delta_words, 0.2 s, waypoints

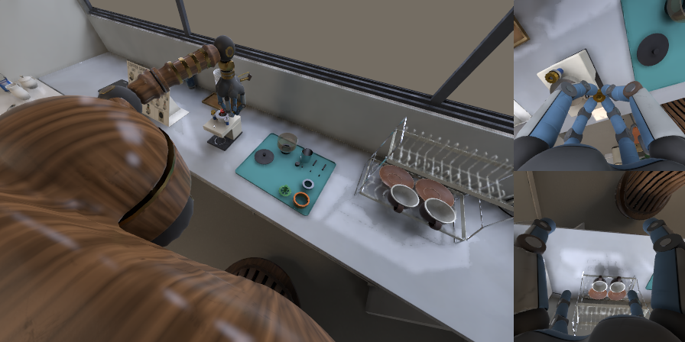R 574 353 -72, 0 100 0, -30 0 95, 195, tips 0 -110 179, 109 0 179, 0 109 179, -109 0 179. L -124 552 759, 0 100 0, 98 0 -18, 19, tips 0 19 179, 19 1 179, 0 -19 179, -19 0 179. Base. Camera 1656, 0 82 57, 100 0 0

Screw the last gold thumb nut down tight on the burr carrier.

R right 0m500500500r500500500 L left 26 up 3 away 6 ccw 12 close 14t500488494i481499490m499516491r519501490
